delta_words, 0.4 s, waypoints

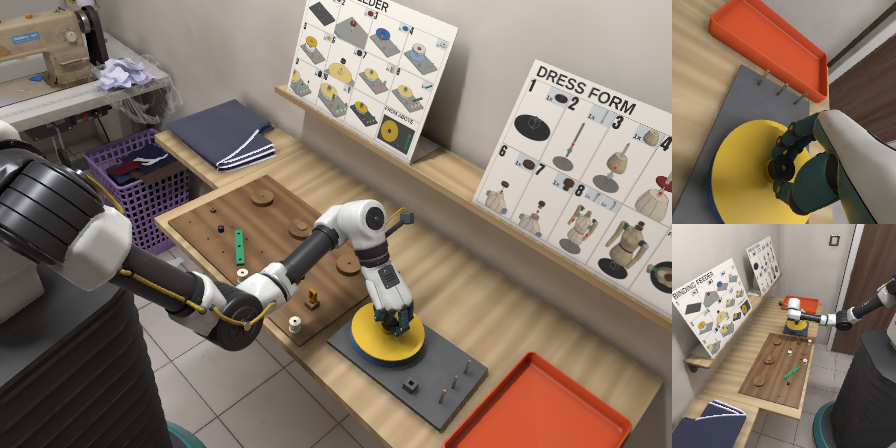R 173 847 684, 0 100 0, 57 0 -82, 20, tips 9 31 123, 26 64 125, 6 69 125, -10 43 56, -22 42 51. Base. Camera 919, 5 66 75, 100 -8 0

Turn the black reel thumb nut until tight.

R left 1 near 2 cw 12 close 15t520530487i495485495m499481492r500499500l501500501 B500500500
